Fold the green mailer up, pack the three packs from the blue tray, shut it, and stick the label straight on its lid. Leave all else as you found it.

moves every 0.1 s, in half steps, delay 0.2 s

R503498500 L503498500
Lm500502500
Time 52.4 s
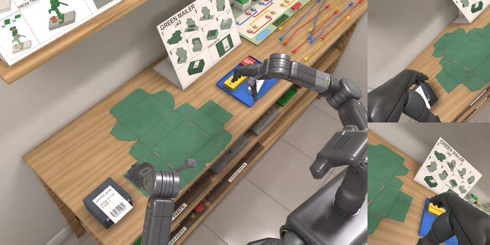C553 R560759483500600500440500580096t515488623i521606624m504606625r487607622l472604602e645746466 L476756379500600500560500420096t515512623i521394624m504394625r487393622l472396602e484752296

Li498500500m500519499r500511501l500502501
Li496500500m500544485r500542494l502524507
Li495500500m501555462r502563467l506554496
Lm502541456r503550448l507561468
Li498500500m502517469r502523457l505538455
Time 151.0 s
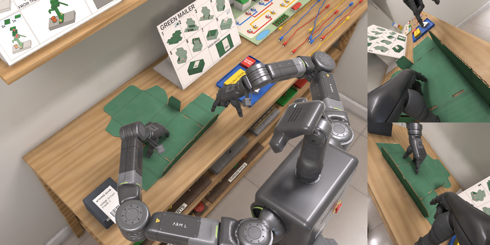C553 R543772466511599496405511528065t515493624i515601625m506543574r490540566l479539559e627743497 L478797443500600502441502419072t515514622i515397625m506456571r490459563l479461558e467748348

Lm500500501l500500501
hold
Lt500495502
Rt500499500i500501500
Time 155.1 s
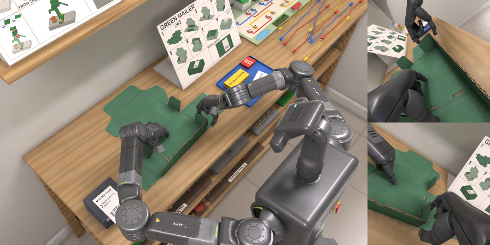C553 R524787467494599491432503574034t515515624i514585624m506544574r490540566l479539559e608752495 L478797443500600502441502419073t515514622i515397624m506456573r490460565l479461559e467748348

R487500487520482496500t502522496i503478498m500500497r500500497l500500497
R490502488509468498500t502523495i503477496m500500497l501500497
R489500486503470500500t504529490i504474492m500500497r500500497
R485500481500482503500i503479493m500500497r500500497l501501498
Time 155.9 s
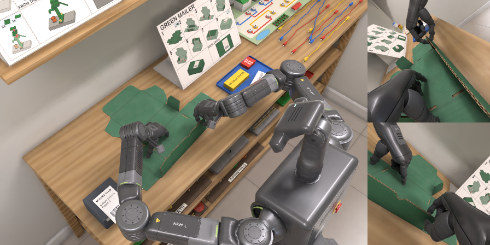C553 R520787463496600504422494563000t512540620i517556621m506544568r490540561l479540555e602752494 L478797443500600502441502419073t515514622i515397624m506456573r490460565l479461559e467748348

R490498478500498503500t507514496i501489496m500500497l500501498
R492500481t507510498i501492498r500501498
R493500485t507507498i501494498m500501498r500501498l500501499
R496500488t506503500i501496499l500501499
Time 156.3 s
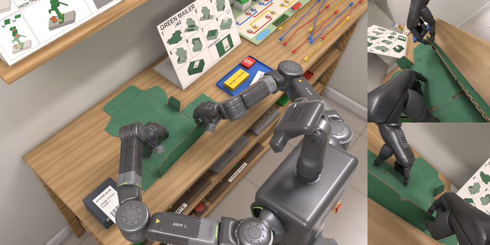C553 R519787460495600505422493563000t512541621i516558623m507544564r490541558l478540552e600752494 L478797443500600503441502419074t514516622i515398625m506456573r490460565l479461559e467748348

Rt504500501i500499500m500501499r500501499l500501499
Rt502498501i500501500r500502499
R496502498t501500500i500499500m500500501r500501500
R497502500501500502500t500500501i500501500m500500502r500500501l501500502
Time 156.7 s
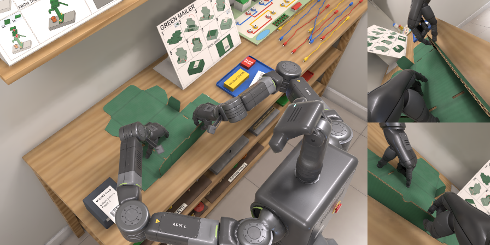C553 R519787458495600505422493562000t516539623i516559624m507545563r490542556l478542551e599752493 L478797443500600503441502419074t514515622i515397625m506456573r490460565l479461559e467748348

Rm500499503r500499503l501499503
R498500501500500500500t500501500m500500502r500499502l500499501
R499500511t500501499i500499500m500500499r500500499l500500499
R501500520497500497500
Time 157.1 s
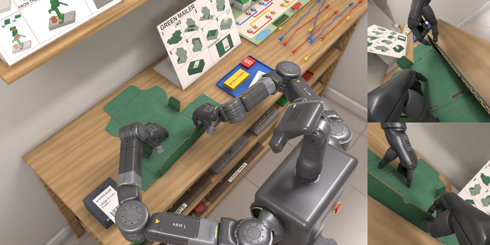C553 R518787458494600505422492562001t516537624i516561624m507544565r490542558l479541553e599752493 L478797443500600503441502419073t514515622i515397624m506456573r490460565l479461559e467748348

R503500526t500500499i500499500
R505498525r500501499
R504492517499500498500t499502499i500501500e514488504
R503482507t499502499i500503500
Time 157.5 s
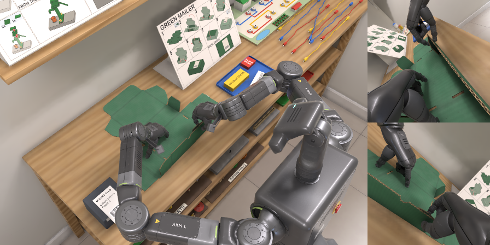C553 R519787461495600504422494562004t517533624i516561624m507544564r490542557l478541551e602752494 L478797443500600503441502419073t513515622i515397624m506456573r490460565l479461559e467748348

R503456503t498493499i499510501m500500502r500499502l500499502
R503438500t498484499i499516501m500497504r500497503l500499503
R502450499t498480499i499514501m500499507r500498506
R502476499t500488500i500508500m500500506r500500504l501499505
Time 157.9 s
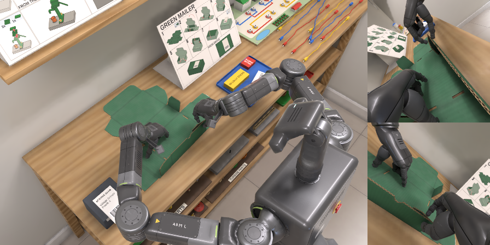C553 R520781462496600504422494562012t516529624i515567625m507544565r490542558l478541552e602748494 L478797443500600503441502419073t514515622i515397624m506456573r490460565l479461559e467748348

Rt500497501i500502500m499501506r500500503
Rr500500502l501499504
Rr500500502l500500502
Rm500500501r500500502
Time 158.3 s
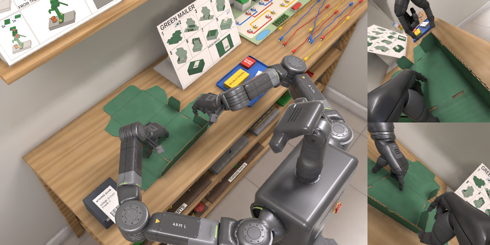C553 R520777462496600504422494562031t515514624i515578625m506543573r491540563l479539558e602746494 L478797443500600503441502419073t514515622i515397624m506456573r490460565l479461559e467748348

Rr500500502l500500501
Ri500501500
R490500500500490500500t500494500i500506500 L501518494
R479500499500476500500t500488500i500512500 L501500494
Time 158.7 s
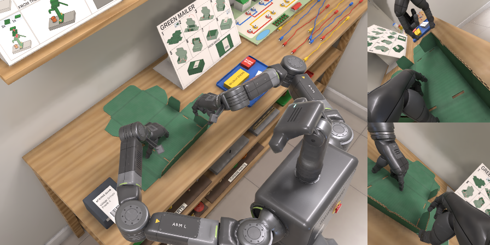C553 R520777462496600504422494562030t515515625i515578625m506543574r491540565l479539559e602746494 L478797443500600503441502419073t514515622i515397624m506456573r490460565l479461559e467748348

R470500498500464500500t500484500i500516500 L502478496e499482498
R468498495500460500500t500483500i500514501 L503454497
R469498494502460499500t500485499i500514499 L503434497
R471498493500460500500 L505430496i499501500m500500502r500500501l500500501
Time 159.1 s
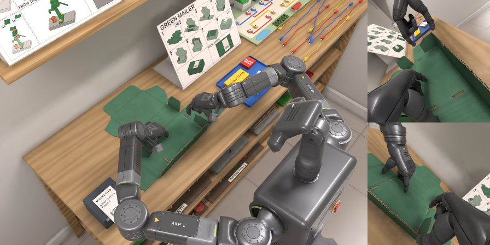C553 R514777462496600503409495542060t514496625i515598626m506543574r491540566l479539560e602747495 L477792443501600501441501420068t515510624i516397624m506456573r490460565l479461559e467745348

R469500494499458498500 L506444488497490500500t500495501i499508501
R469500497499458498500e493498498 L510466474497474500500t500494501
R468500495500460500500 L510478461496462501500t500495500i500507500
R468500495500460500500 L513484456496460501500t500496500i500503500
